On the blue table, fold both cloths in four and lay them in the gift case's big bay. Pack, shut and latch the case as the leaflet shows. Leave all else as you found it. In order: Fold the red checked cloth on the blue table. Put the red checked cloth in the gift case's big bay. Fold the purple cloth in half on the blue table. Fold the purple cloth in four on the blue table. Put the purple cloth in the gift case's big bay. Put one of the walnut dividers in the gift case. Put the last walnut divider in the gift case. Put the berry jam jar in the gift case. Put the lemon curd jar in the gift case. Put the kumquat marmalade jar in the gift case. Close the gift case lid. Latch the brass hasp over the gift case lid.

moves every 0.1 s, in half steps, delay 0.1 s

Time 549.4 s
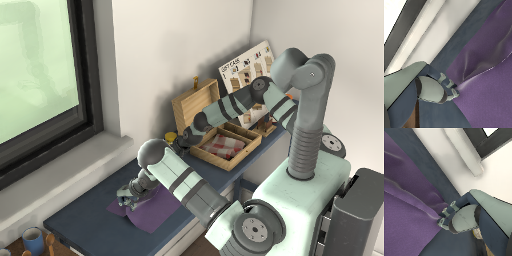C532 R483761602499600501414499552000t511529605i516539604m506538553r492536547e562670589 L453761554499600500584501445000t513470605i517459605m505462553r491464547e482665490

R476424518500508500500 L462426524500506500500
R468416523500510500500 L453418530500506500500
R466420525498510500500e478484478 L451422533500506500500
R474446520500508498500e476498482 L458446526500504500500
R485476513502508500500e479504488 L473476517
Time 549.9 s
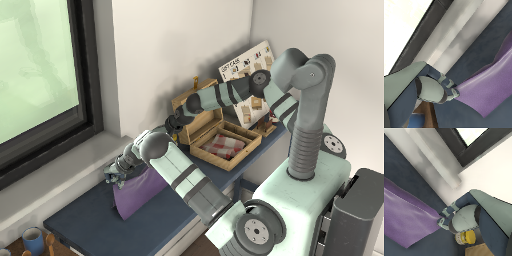C532 R476742608499600500418499557000t511529605i516539604m506538553r492536547e560662585 L442742562499600500580501441000t513470605i517459605m505462553r491464547e483659489

R508512495505506506500 L502514496505502506500
R534544475507502509500 L532544473509502509500
R554560459511500511500 L554556457511500513500
R564564450511500513500 L565560448511500515500
R567566446509500513500 L569564443509500513500
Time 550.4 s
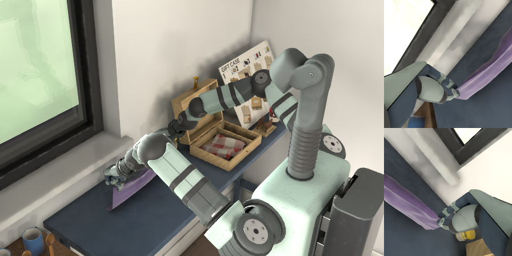C532 R482749604492599507421490560000t511529605i516539604m506538553r492536547e565664589 L447749558492599506579510440000t513470605i517459605m505462553r491464547e482659487

R567566446509500511500 L567564446507500509500
R564562448507500507500 L565560448507500507500
R562554450505500506500e511534515 L564552450505500506500
R556540455e511530513 L558540454
R550530459 L552528459502500502500
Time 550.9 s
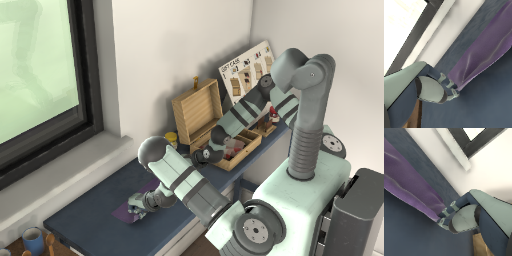C532 R498764592484598512422480559000t511529605i516539604m506538553r492536547e569670593 L463764545484598512578520440000t513470605i517459605m505462553r491464547e482664490

R537520470 L537518468e501520510
R524512480 L524512480
R511504489 L511506489
hold
hold
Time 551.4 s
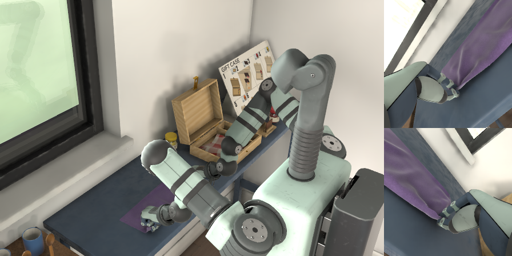C532 R507769585484598512422480559000t511529605i516539604m506538553r492536547e571673594 L472769539483598513578521441000t513470605i517459605m505462553r491464547e483668493

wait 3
R500498500
hold
hold
R500500498
hold
hold
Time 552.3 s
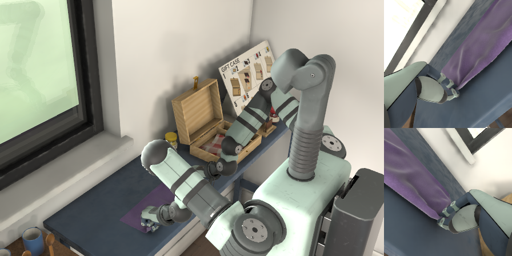C532 R507770585484598512422480559000t511529605i516539604m506538553r492536547e571673594 L472769539483598513578521441000t513470605i517459605m505462553r491464547e483668493

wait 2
Rt503510497i500493497m500499501r500500501 Lt501490496i499509496m500501501r500500501
Rt502501499i498505500m500499504r500499504 Lt500499498i498498499m500501504r500501504
Rt502493500i497517501m500499508 Lt500508499i497485501m500502507r500503506
Rt502491500i497518501m500500507r500498506 Lt501510500i498482501m500501507r500502506
Rt501491500i498515500m500500505r500499506 Li498484500m500500505r500501505
Ri499507500m500500503 Li499493499m500500502
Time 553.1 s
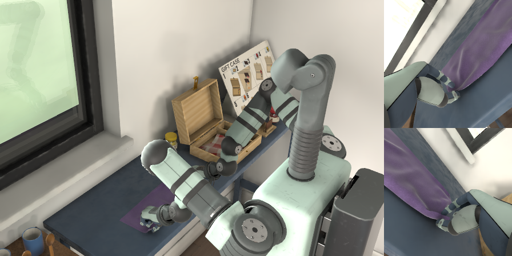C532 R507770585484598512422480559007t512525604i513552605m506537559r492534551e571673594 L472769539483598513578521441007t512476604i514448606m505464559r491466552e483668493

Rt500498500i500502500 Lm500500502
hold
Li500500501
hold
R500496498 L502498498
R500492498 L502494498t500502500i500501500
R502476496 L502478498t500501500
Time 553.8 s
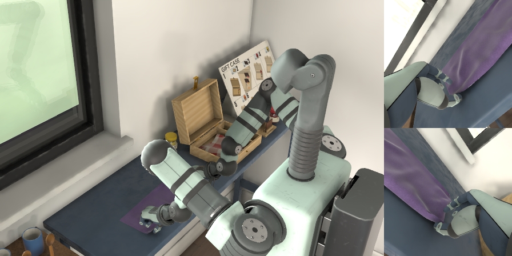C532 R507769585484598512422480559016t513520604i513559605m506537562r492534556e571673594 L472769539483598513578521441015t512480605i513441606m505464562r491466555e483667493

R502458496 L500458498
R502454498 L500454498t500499500
R502458498 L502460496
R500474496 L502474498
R500490496
